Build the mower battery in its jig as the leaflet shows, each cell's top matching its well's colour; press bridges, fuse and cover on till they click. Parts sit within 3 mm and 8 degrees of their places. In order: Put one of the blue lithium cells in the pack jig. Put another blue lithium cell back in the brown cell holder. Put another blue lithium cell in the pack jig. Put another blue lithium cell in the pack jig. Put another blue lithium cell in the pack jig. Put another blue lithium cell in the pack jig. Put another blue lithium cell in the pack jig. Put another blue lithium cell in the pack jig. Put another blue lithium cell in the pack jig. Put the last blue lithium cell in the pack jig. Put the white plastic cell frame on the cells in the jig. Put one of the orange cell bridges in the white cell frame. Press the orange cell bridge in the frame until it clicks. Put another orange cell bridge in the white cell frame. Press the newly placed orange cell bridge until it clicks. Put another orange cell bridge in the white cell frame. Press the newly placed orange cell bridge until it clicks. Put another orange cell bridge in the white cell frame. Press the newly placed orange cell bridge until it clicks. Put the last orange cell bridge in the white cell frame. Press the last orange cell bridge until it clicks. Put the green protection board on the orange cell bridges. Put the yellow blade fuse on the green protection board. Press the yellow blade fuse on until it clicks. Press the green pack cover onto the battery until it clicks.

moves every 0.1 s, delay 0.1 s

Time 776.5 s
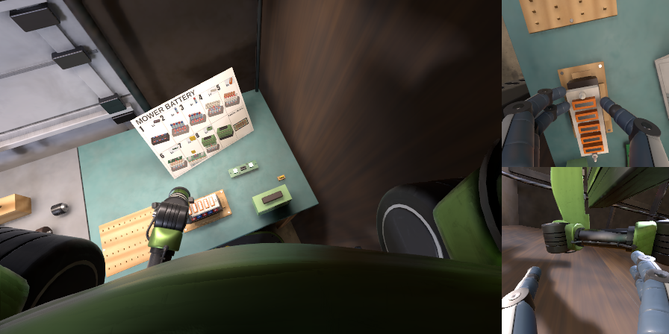C569 R561629232503401487510513401126t500425646i512574647m488574647e566614176 L445706288491600498489501599048t500532646i512464647m488470646e440637187 E493568

Li500505500
Lt500499500
hold
L500498500
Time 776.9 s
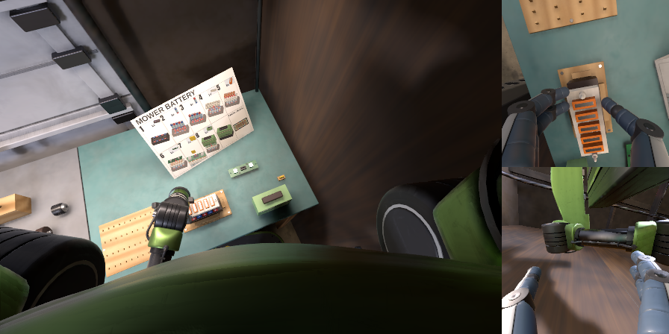C569 R561629232503401487510513401126t500425646i512574647m488574647e566614176 L445706288491600498489501599046t500532646i512469647m488470646e440637187 E493568

L500494500
L500491500
L500490501
L501491497
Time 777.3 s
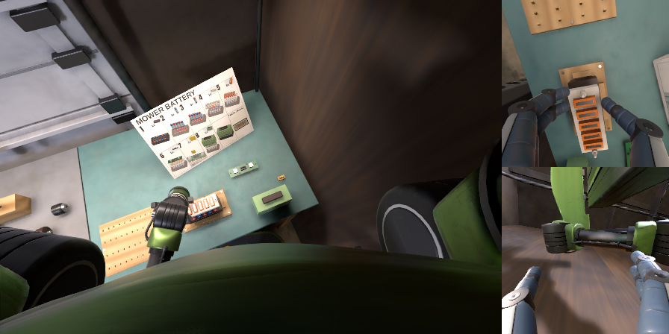C569 R561629232503401487510513401126t500425646i512574647m488574647e566614176 L445704287491600498489501599045t500532646i512469647m488470646e440637187 E493568

L504494490
L507498483
L508500479
L507503482
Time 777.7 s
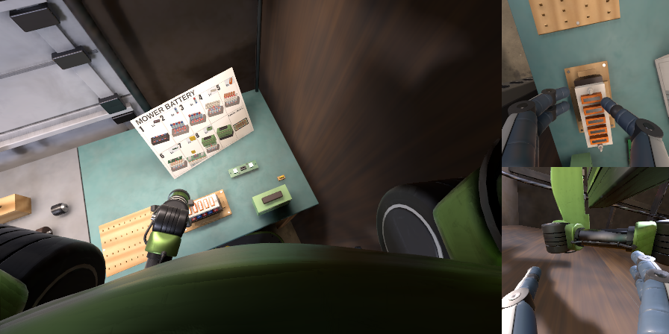C569 R561629231503401487510513401126t500425646i512574647m488574647e566614176 L446702284491600498489501599045t500532646i512469647m488470646e437635184 E493568

L504506489
L502509496
L501510500
L501509501
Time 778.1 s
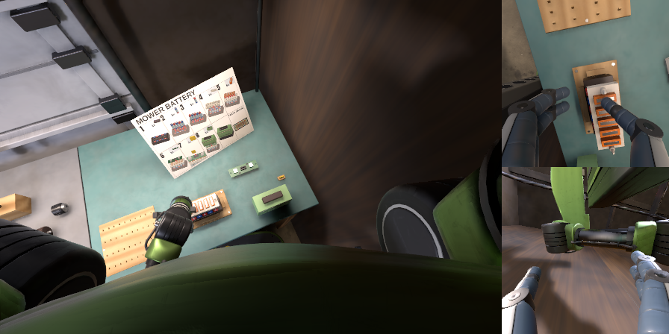C569 R561629232503401487510513401126t500425646i512574647m488574647e566614176 L448704280491600498489501599045t500531646i512469647m488470646e431632182 E493568

L501510500
L500511500
L500512499
L500512499t500503501
